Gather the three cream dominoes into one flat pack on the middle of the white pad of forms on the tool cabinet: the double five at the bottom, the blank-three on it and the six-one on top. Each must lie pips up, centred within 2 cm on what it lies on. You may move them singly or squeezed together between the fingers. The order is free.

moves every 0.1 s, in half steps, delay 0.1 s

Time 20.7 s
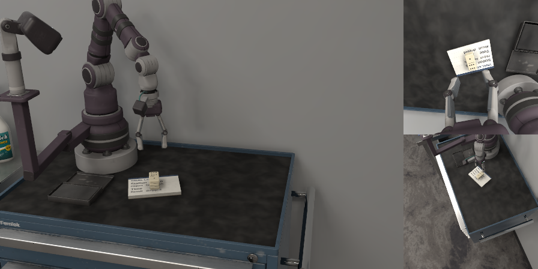C522 R470614515500600500401500488044e445538543

hold
hold
hold
hold
hold
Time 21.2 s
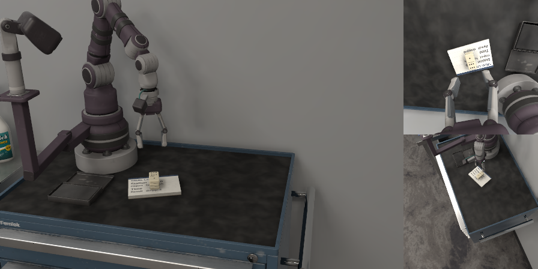C522 R470614515500600501401500488044e445538543

hold
hold
hold
hold
hold
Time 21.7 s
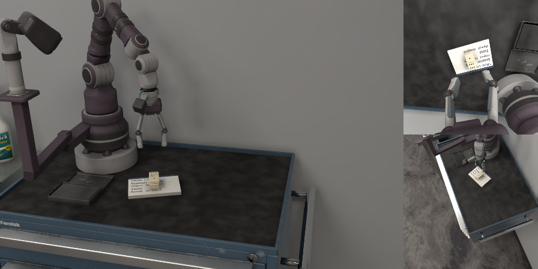C522 R470614515500600501401500488044e445538543

done
